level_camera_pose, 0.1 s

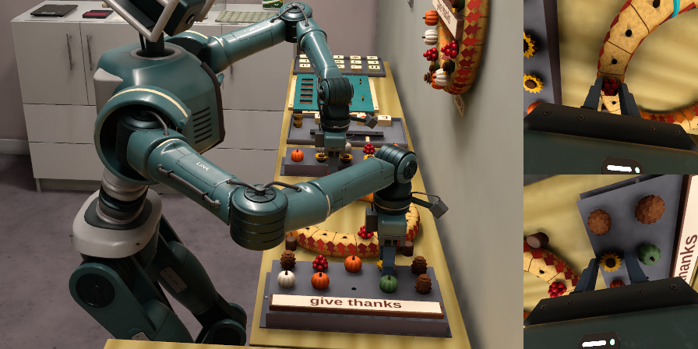R 236 720 1132, 0 100 0, -8 0 -100, 46. L 169 713 1510, 0 100 0, -7 0 -100, 30. Base. Camera 769, 0 43 90, 100 0 0
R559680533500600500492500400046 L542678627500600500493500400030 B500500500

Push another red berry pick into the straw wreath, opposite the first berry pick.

R559680533500600500492500400018 L542679628500600500493500400000
